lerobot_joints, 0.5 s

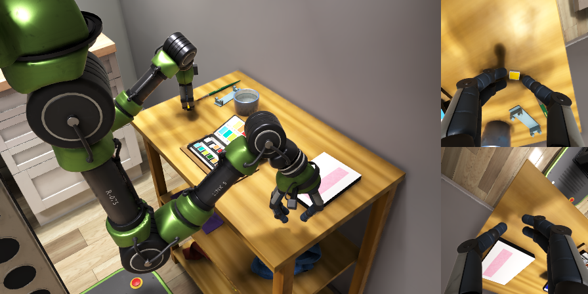R joints 19 0 133 -19 -97 -158, 424 -378 62, 0 0 -100, -65 76 0, 25, tips 0 -21 145, 12 21 147, -12 20 147. L joints -10 11 114 -37 -103 -129, 525 205 30, 0 0 -100, 56 83 0, 25, tips 0 21 146, 12 -21 146, -12 -20 146. Torso joints 563. Base. Camera -32 -770 771, 43 63 -65, 79 -61 -6
{"right_j1.pos": 19.2, "right_j2.pos": 0.1, "right_j3.pos": 133.1, "right_j4.pos": -19.1, "right_j5.pos": -96.9, "right_j6.pos": -158.2, "right_grip.pos": 20, "right_thumb_x.pos": 0.0, "right_thumb_y.pos": -21.3, "right_thumb_z.pos": 145.5, "right_index_x.pos": 11.5, "right_index_y.pos": 20.6, "right_index_z.pos": 146.9, "right_middle_x.pos": -11.5, "right_middle_y.pos": 20.4, "right_middle_z.pos": 146.9, "left_j1.pos": -10.3, "left_j2.pos": 10.6, "left_j3.pos": 113.6, "left_j4.pos": -37.1, "left_j5.pos": -102.7, "left_j6.pos": -128.9, "left_grip.pos": 20, "left_thumb_x.pos": 0.0, "left_thumb_y.pos": 21.4, "left_thumb_z.pos": 145.6, "left_index_x.pos": 11.5, "left_index_y.pos": -20.9, "left_index_z.pos": 146.4, "left_middle_x.pos": -11.5, "left_middle_y.pos": -20.1, "left_middle_z.pos": 146.3, "t1.pos": 562.7, "forward.pos": 0.0, "left.pos": 0.0, "turn_left.pos": 0.0}

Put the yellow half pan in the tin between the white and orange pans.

{"right_j1.pos": 19.2, "right_j2.pos": 0.1, "right_j3.pos": 133.1, "right_j4.pos": -19.1, "right_j5.pos": -96.9, "right_j6.pos": -158.2, "right_grip.pos": 20, "right_thumb_x.pos": 0.0, "right_thumb_y.pos": -21.9, "right_thumb_z.pos": 145.4, "right_index_x.pos": 11.5, "right_index_y.pos": 20.5, "right_index_z.pos": 146.9, "right_middle_x.pos": -11.5, "right_middle_y.pos": 20.5, "right_middle_z.pos": 146.9, "left_j1.pos": -10.5, "left_j2.pos": 9.7, "left_j3.pos": 112.5, "left_j4.pos": -36.9, "left_j5.pos": -101.2, "left_j6.pos": -127.7, "left_grip.pos": 18, "left_thumb_x.pos": 0.0, "left_thumb_y.pos": 19.4, "left_thumb_z.pos": 145.6, "left_index_x.pos": 11.5, "left_index_y.pos": -19.0, "left_index_z.pos": 146.4, "left_middle_x.pos": -11.5, "left_middle_y.pos": -18.7, "left_middle_z.pos": 146.3, "t1.pos": 562.7, "forward.pos": 0.1, "left.pos": -0.1, "turn_left.pos": 0.0}
